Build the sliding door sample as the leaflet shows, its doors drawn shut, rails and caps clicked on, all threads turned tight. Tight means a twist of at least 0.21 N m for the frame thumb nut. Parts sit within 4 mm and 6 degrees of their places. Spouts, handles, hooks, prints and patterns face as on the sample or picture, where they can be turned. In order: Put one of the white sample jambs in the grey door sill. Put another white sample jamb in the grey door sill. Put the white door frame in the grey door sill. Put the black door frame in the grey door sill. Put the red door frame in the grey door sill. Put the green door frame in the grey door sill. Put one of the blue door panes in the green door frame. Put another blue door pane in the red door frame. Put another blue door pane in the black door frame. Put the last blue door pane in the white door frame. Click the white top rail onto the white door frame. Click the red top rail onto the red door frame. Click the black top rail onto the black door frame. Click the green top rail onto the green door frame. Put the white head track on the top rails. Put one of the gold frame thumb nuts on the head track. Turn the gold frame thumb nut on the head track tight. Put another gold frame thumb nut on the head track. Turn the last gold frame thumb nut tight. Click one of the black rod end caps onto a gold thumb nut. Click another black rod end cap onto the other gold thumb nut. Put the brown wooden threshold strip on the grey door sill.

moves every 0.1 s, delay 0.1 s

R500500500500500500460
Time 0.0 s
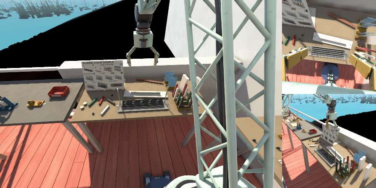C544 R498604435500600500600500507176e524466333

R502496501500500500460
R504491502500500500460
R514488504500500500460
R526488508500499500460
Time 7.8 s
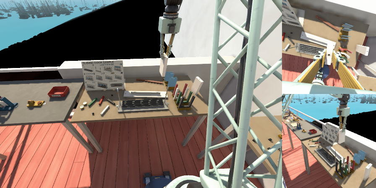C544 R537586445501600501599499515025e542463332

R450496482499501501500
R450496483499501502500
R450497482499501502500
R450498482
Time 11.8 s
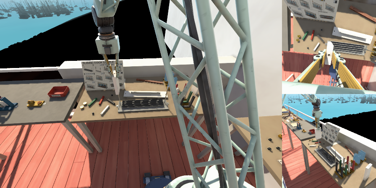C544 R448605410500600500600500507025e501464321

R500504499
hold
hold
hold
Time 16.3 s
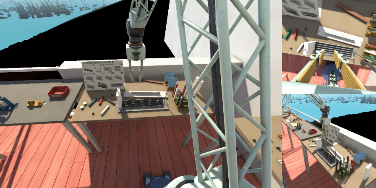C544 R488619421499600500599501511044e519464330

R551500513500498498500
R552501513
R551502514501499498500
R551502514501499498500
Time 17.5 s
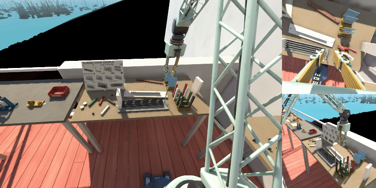C544 R556621438499600499598501517044e552470341

R551505514
R550505513500499499500
R550505513500498499500
R551506514501498498500
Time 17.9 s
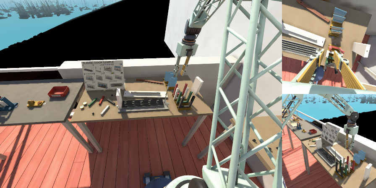C544 R579623444499600499598502519044e564475347

R550507513
R550507513501499498500
R550508513
R550509513501499499500
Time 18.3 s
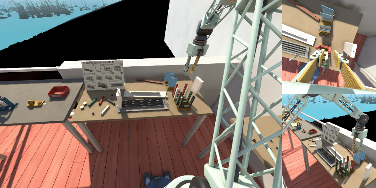C544 R601625450499600499598501521044e576482352

R550511514501498499500
R549513514
R545517512501499498500
R539519510
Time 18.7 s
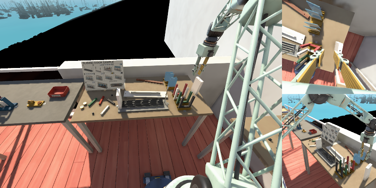C544 R623630456498600499597502523044e589492358

R527521507
R514520505
R504514503
R500508501
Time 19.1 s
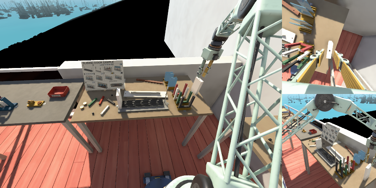C544 R636639460499600499597501524044e597501363

R499503500
hold
hold
hold
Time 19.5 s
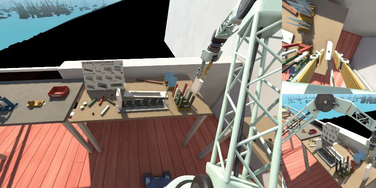C544 R636641460500600500597500524044e597501363

hold
R499505501500499500500
R499510501
R500514501
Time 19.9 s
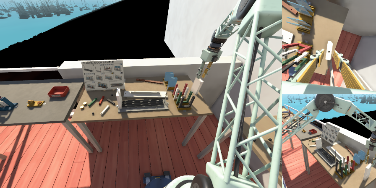C544 R636641460500600500597500524044e597502364

R500515501
R500515500
R500515500
R500512500
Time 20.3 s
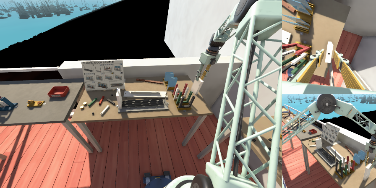C544 R636648460500600499597500525044e597505365

R500510500
R500505500
hold
hold
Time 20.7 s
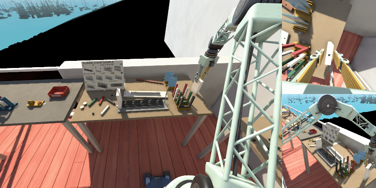C544 R636652460500600500597500525044e598507367

R500499500501500500460
R500500500500500500460
R500500500500500500460
R500501500500500500464
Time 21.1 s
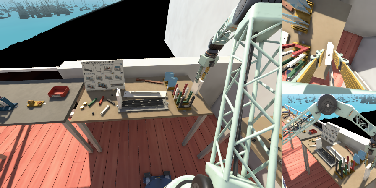C544 R636652460500600500597500525036e598506367

hold
hold
hold
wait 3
R500493500
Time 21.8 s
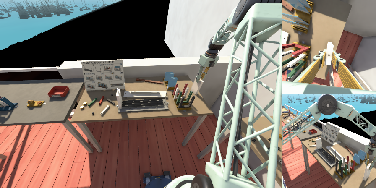C544 R636652460500600500597500525025e598506367

R499483500
R497469499
R494459497500501500500
R487452494
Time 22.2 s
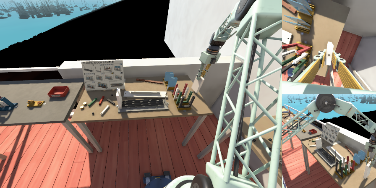C544 R635643460500600500597500524025e596503364

R481451491
R475453489499501500500
R469456486499502501500
R465460484499502501500
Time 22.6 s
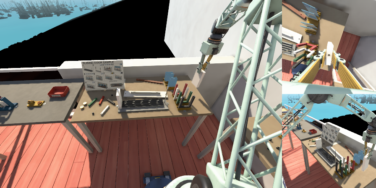C544 R626622455501600501597499523025e589489355

R463463482
R460467482498502501500
R458469481498502501500
R456472480499502501500
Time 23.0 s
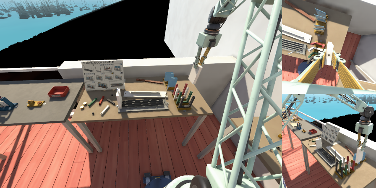C544 R609606448501600501598499520025e579476344

R455474479499502501500
R455476479499502501500
R454477478498503502500
R453478478498503502500
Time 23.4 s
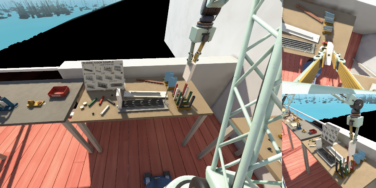C544 R590595438501600502599498516025e567464332

R453480479499502501500
R452482478499502501500
R452484477498502501500
R451488477498502502500
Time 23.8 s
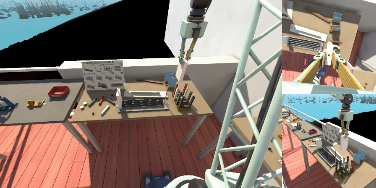C544 R569587428502600502599498512025e557456321

R451493478499502502500
R455503479499502502500
R462514482499502502500
R476522490
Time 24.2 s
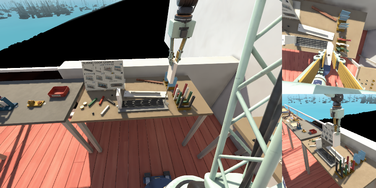C544 R549586419501600502600498509025e548451311

R489523495
R497518499
R500510500499501501500
hold
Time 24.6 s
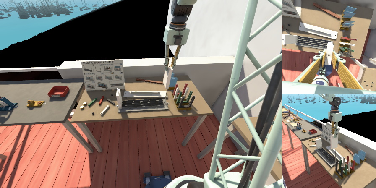C544 R544594417500600500600500508025e546452313

hold
hold
hold
hold
hold
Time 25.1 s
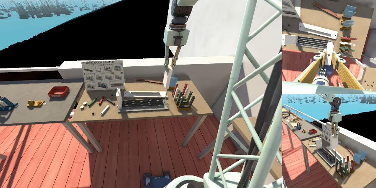C544 R544595417500600500600500508025e546452314

hold
R506500501
R513501502
R515501503
R512501502
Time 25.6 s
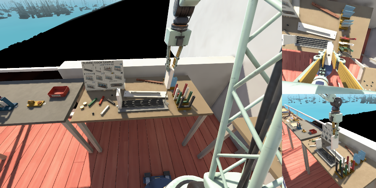C544 R548595417500600500600500508025e547453314

R507505501
R503509501
R500512501
R499514500
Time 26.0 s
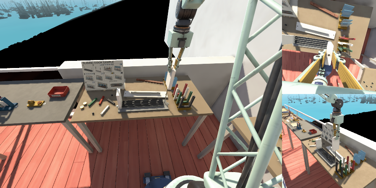C544 R551598418500600500600500508025e549453316

R499515499
R500514500
R501511500
R500509500
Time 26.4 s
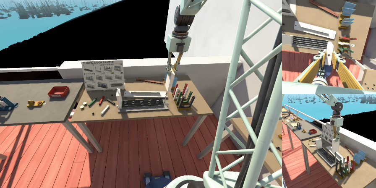C544 R551605418500600500600500508025e549455319

R500505500
hold
hold
hold
R500505500
